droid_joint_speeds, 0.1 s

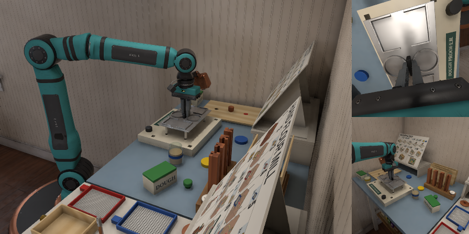R joints -4 -6 106 0 80 -62, 590 39 106, 0 0 -100, -92 40 0, 10. Base. Camera 674 -1053 616, -10 89 -44, 99 11 -2

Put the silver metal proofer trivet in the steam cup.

[0.00, 0.00, 0.05, 0.00, -0.05, 0.00, 1.00, 0.000, 0.000, 0.00]
